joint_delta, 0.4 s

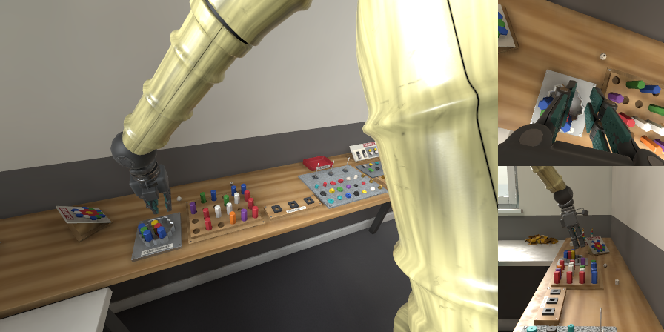R joints 151 -4 46 111 -47 -38 68, 614 169 104, 29 4 -95, 14 -99 0, 26. Torso joints 461. Camera 138 -16 511, 83 -16 -53, -19 -98 0

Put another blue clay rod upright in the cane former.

R481557457500474498449500
